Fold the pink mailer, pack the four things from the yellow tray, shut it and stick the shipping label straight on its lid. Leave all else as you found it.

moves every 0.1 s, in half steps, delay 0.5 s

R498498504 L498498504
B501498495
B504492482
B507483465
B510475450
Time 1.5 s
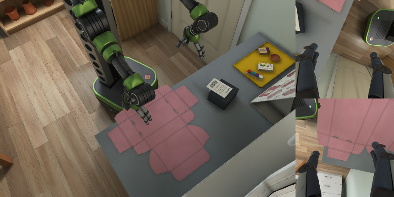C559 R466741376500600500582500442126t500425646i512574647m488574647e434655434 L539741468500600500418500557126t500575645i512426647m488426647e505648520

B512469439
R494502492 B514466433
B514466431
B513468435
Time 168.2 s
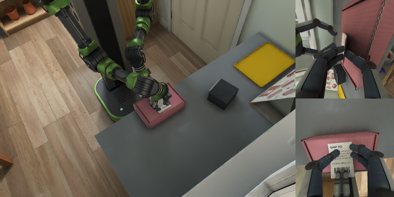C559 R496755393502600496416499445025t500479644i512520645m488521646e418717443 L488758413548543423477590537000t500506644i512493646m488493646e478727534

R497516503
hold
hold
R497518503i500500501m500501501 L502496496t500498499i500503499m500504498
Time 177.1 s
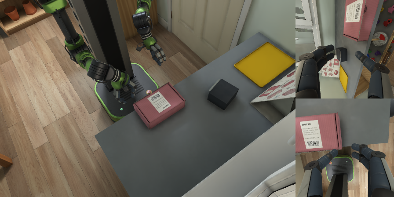C559 R455742399515596477416500445034t500474646i512525647m488525646e389727466 L498741452547546425476589539052t500535645i512466647m488466647e479718572

hold
hold
hold
hold
hold
hold
L498498501
done
